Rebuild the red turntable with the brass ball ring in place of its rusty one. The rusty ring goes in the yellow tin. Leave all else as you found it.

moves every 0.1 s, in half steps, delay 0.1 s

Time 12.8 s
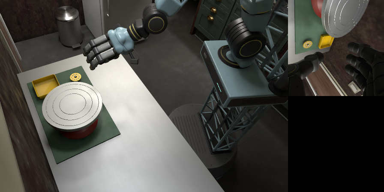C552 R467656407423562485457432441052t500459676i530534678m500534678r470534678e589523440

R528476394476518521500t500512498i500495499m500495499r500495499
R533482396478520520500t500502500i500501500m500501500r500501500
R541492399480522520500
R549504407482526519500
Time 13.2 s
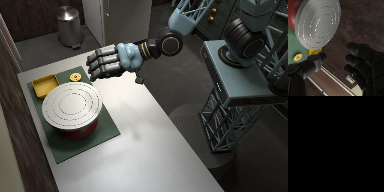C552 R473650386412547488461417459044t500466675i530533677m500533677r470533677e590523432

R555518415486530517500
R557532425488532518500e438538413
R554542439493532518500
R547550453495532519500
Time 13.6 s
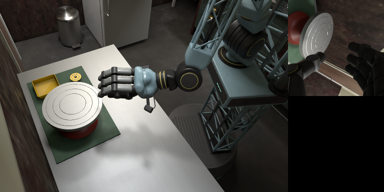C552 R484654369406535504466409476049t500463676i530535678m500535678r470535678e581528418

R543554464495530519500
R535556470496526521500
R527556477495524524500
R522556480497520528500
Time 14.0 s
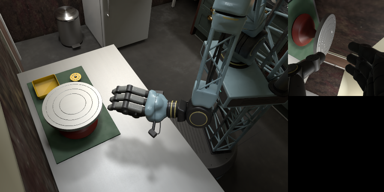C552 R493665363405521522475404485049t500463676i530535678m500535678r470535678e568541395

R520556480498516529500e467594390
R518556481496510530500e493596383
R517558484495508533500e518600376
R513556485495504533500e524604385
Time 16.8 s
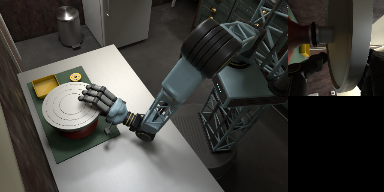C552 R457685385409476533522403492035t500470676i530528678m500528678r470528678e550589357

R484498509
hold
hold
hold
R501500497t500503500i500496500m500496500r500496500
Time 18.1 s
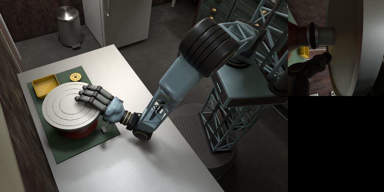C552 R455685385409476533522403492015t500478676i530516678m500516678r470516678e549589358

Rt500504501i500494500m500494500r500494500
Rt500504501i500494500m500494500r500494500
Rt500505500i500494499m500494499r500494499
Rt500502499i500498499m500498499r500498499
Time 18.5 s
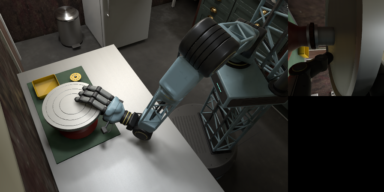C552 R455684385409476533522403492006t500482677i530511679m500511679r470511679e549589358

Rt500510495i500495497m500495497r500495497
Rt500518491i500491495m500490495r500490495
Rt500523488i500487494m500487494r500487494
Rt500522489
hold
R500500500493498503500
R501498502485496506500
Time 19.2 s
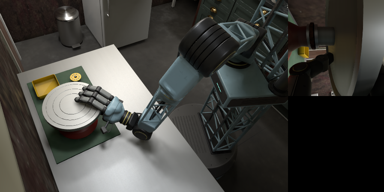C552 R455684385409476533523403493002t500484675i530509678m500510678r470510678e549589358

R501496502481496506500
R500496500481494506500
R500494500482494508500i500492497r500484494
R501490502482494510500
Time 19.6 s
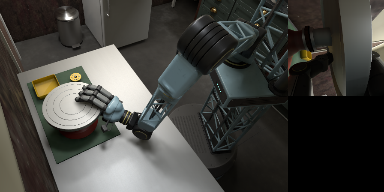C552 R455684386408477533526404506002t500483675i530506677m500509678r470513679e548589360

R501484502487496510500i500495498r500482492
R501480502490498507500i500497499
R500478500i500499499
R500474500
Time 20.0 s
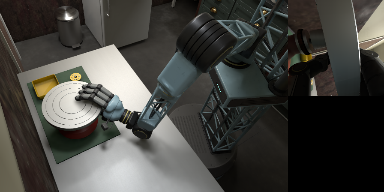C552 R455682386409475533530405513003t500482675i530503676m500508677r470514679e547588361

R500470500
R500462500499500503500
R500460500
R500464500500500500500i500499500m500490496r500480491
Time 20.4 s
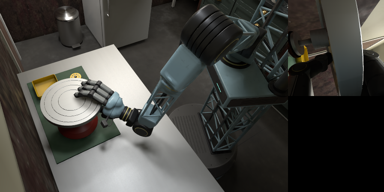C552 R455676386409475532530405512002t500482675i530504676m500508677r470513679e549583362

R501476502
hold
R500496500495500504500
hold
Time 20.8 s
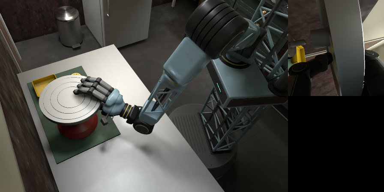C552 R455673386408476532529405511003t500482675i530504676m500508678r470513679e551579364

hold
hold
Ri500499500
R501494502494500502500
hold
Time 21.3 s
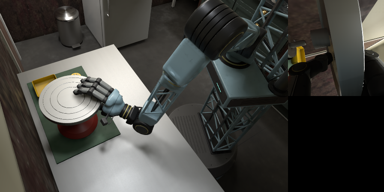C552 R455673386409475532530405511003t500482675i530504676m500508678r470513679e551579364

hold
hold
R511496500i500501500r500479490
R523494499
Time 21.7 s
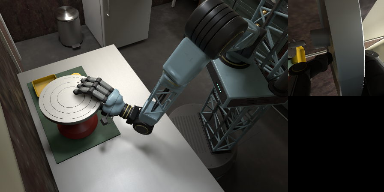C552 R455673386409476533530405512003t500482675i530504677m500508678r470513679e551579364

R545494493498500501500
R563494490i500492496m500491496r500480490
R579496485498498501500
R585496485
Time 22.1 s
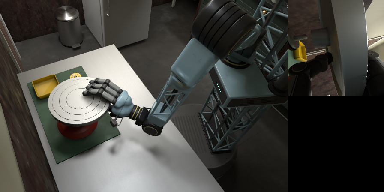C552 R465673384408476532529405512002t500482675i530504676m500508678r470513679e555577363

R589496485498500501500i500495498
R590496487500500500500e542492477
R591500484e544498472
R593504483
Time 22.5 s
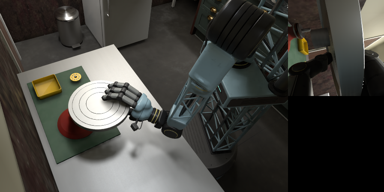C552 R484673381407477530527404511003t500482675i530503676m500508678r470513679e563574359

R596510485497498503500
R597514486
R597516486
R598516484496500502500
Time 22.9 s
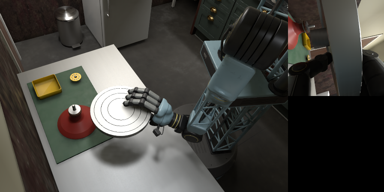C552 R504676377407477529527404511003t500482675i530503676m500508678r470513679e572575352

R598516484496498502500
R598516486
R597516486
R596516485497498503500
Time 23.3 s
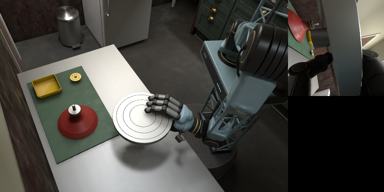C552 R525680374407477528527404512003t500482675i530503676m500508678r470513679e581579345

R598516486
R598516486
R597516486496500502500
R594518485498498501500
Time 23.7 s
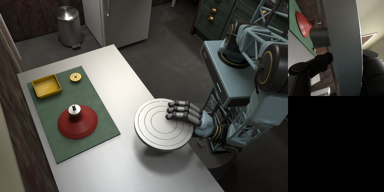C552 R546683370406477526527404512003t500482675i530503676m500508678r470513679e592585338

R584522487e592528471
R570530489e614530470
R553538492e609538474
R535546496496500502500e588546477
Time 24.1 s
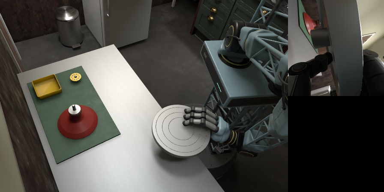C552 R562689367406477525527404512003t500482675i530503676m500508678r470513679e610591332

R522546499e577546482
R516540497e566540487
R511528500m500492497r500479490e556528493
R506518499e540516498
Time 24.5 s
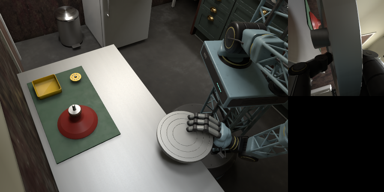C552 R567699367406476525527405512003t500482675i530503676m500508678r470513679e627601328

Re524506500
hold
hold
hold
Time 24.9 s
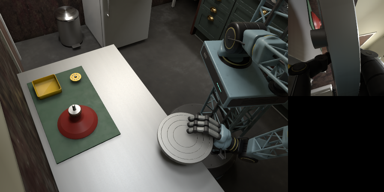C552 R567701366406477525527404512003t500482675i530503676m500508678r470513679e633603327

R500506500
R501518502
R501522502
R500522500496500500500
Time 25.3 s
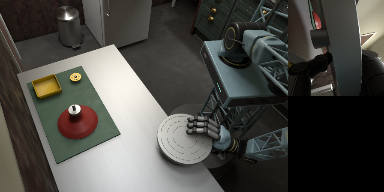C552 R567704367406477525527404512003t500482675i530503676m500508678r470513679e633605327

R500520500
R500518500
R501514502498500501500
R501510502501500497500
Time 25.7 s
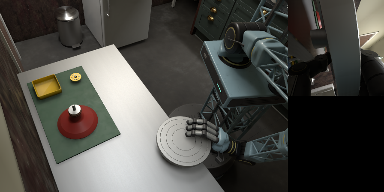C552 R568709366406478525526404512003t500482675i530503676m500508678r470513679e633610325

R500506500505502496500
R500502500507502495500
R500500500508502492500
R500500500509502492500
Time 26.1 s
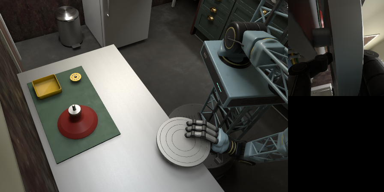C552 R568710366405480525522403507002t500482675i530505677m500508678r470511678e632611325

Ri500492496m500493497
R501502502501500497500
hold
hold
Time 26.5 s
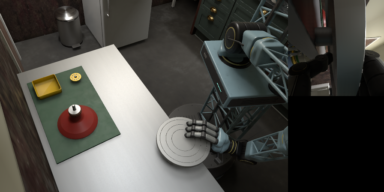C552 R568710366405482525519402503002t500483675i530507677m500509678r470510678e630609325

R500504500502500499500t500517493i500492496m500494498r500487494
R502504499t500506498i500497499m500498499r500495498
R504504498t500499500i500499500m500500499r500501500
R506504498i500499500m500500499
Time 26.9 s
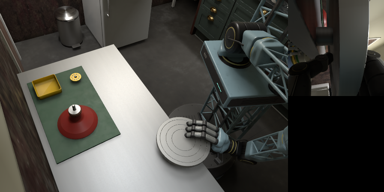C552 R568710366405482524519402502003t500483675i530508678m500510678r470511678e630609325

R518506496t500499500i500500499m500500499
R535506491t500498500i500500499r500499499
R553504486t500496500i500501499m500501500r500501499
R565502483t500493500i500507499m500507500r500508499
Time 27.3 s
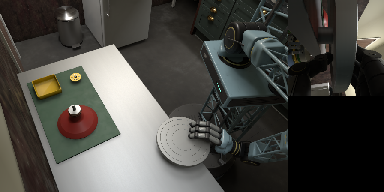C552 R573711365405482524519402502008t500481675i530511678m500512678r470514678e632610325

R573502483t500490500i500512498m500512499r500512499
R581502480t500488500i500515498m500514498r500515499
R583500479500502500500t500489500i500515500m500513499r500512500
R581500480t500493500i500509501m500508500r500506500
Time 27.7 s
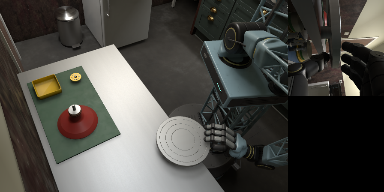C552 R588712361405483524518402502029t500471676i530523676m500524677r470526677e640609326

R579500481t500498500i500504502r500501501
R574500481m500501501
R547500488
Rt500501500
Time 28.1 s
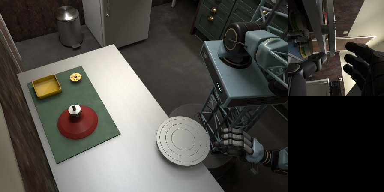C552 R605712357405483525518402502039t500467676i530530678m500530678r470530678e649610328

R500500500t500501500
hold
hold
hold
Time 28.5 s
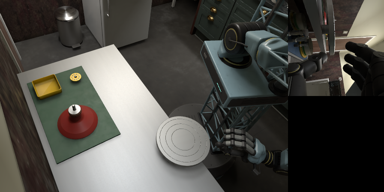C552 R605712357405483525518402502039t500468676i530529678m500530678r470530678e650610328

R498500501
R497500499
hold
R498500501
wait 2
Rt500497501i500505501m500503501r500505501
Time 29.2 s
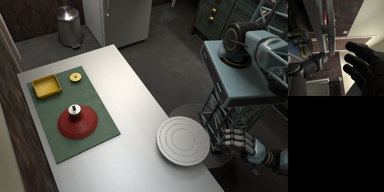C552 R605712356405483525518402502039t500468676i530529678m500530678r470530678e650610328

Rt500483505i500520504m500517504r500520503
Rt500461506i500558500m500538505r500557500
Rt500446501i500575489m500547501r500575489
Rt500454496i500568480m500544496r500568481
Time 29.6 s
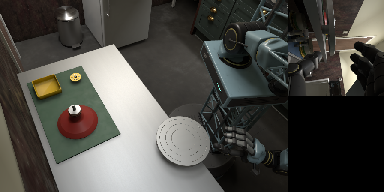C552 R605712356405483525518402502084t500447682i530564683m500554684r470564683e650610328

Rt500470493i500544478m500528494r500544478
Rt500485495i500521485r500521485
Ri500511491r500510491
Rr500508493
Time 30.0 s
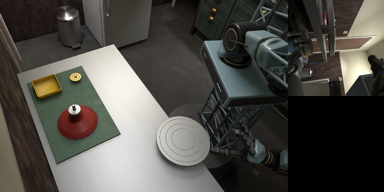C552 R605712356405483525518402502152t500409677i530621661m500589678r470618663e650610328

R500496500499500498500t500503499m500496500r500507494
R500490500496502495500t500507500m500493500
R502476499492504491500t500510500m500490500
R504462498487506486500t500510500m500490500e481424521
